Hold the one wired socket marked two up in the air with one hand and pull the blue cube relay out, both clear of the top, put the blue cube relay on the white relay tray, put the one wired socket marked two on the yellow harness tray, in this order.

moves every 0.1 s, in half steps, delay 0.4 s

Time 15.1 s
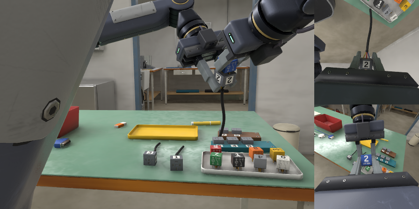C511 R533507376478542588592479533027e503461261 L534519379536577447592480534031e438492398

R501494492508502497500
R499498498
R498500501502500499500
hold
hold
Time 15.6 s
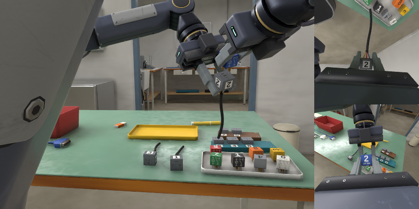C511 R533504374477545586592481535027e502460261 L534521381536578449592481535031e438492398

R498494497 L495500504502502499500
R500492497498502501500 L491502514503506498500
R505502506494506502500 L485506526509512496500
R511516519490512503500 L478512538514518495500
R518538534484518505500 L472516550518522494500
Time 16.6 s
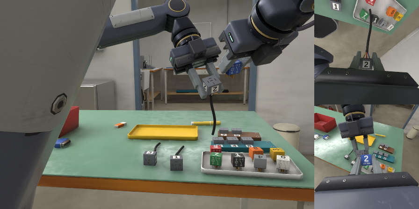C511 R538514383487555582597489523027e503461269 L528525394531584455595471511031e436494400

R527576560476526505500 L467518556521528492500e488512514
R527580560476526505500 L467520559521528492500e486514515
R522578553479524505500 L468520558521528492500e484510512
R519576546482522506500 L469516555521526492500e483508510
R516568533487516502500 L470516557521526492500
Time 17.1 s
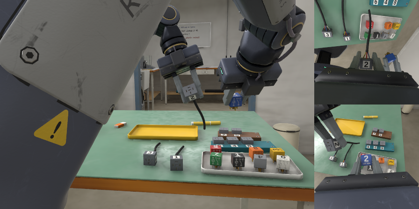C511 R545533398500571570600497503027e503469295 L520530409527589464592465482031e432495403

R510560520491510502500 L468518558524528492500
R506542508 L468518558524528492500
R500524500500502500500 L470518557523528491500
R499510498 L471518559523528491500
L470518557521528492500
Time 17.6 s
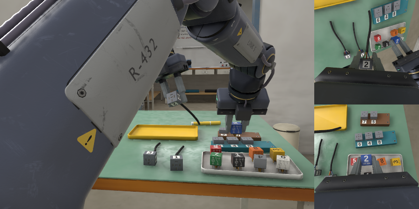C511 R550553410508581557599500486027e501484315 L511536426527593476580465452031e426497406

L470518557522526493500
L470518557521526492500e476518515
L470516557521528492500e476520515
L471518559523528491500e478518514
L471516556523526491500e477516512
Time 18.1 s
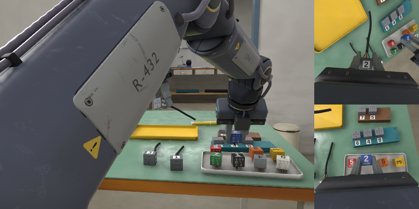C511 R550557411509582557599500485027e501486316 L503542443530595488561472426031e419498409

L471516556521526492500e478518511
L471516556521528492500e481520511
L473516555524528492500e481522511
L475514551521524492500
L480510540515518494500
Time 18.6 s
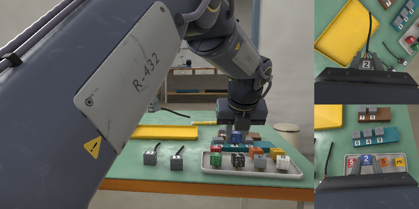C511 R550557411509582557599500485027e501485316 L495547459536593499537484409031e412503413

L485506526512512496500
L491502514508508497500
L496498505
hold
L500498497
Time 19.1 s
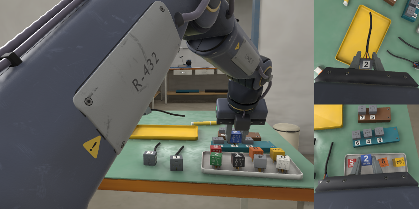C511 R550557411509582557599500485027e501486316 L489551472542590506517499402031e407508415

hold
hold
hold
R500498497
R502498496 L501496494
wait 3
R499506498
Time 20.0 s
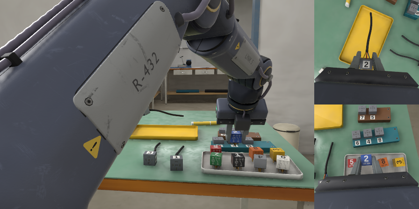C511 R550557411509582557599500485027e501486316 L489551473543590507516500401031e407508415

R500516497
R500530497
R500538497
R500534497
R500526497500500500500
R498516497
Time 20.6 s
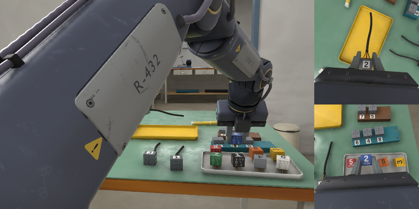C511 R551559411509582557599500485027e502487316 L489551473543590507516500401031e407508415

R498506497500500500510
R500500497500500500509
hold
hold
hold
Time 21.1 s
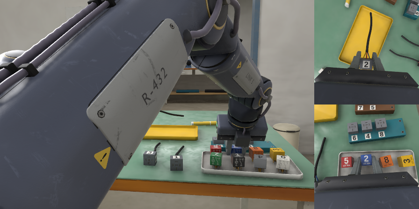C511 R550567410508582557599500485027e503489318 L489551473543590507516500401031e407508415

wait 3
R499490496 L500506497
R498480491 L503518498
R497464485 L509534498
R496448481 L513548498
R497428472 L513556498
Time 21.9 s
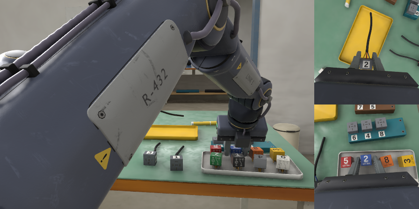C511 R551567410508582557599500485036e503489317 L489552473543590507516500401031e407508415

R496416464 L512558496
R493416463 L508544497
R495422466 L506532498
R498444474 L503516498
R497466482 L500506497500500500517
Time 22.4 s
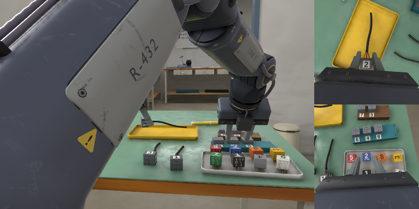C511 R550551405509582557599500485036e500479311 L492565473543590506516500401031e408514417

R498486491
hold
hold
hold
hold
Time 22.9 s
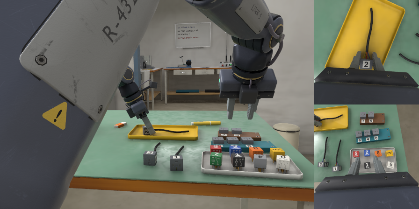C511 R549538399508582557599500485036e497473305 L493570473543590507516500401034e409516418

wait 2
L499492496
L498486497
L495474496e499496498
L492462496e495492496
L485446496
L481432494
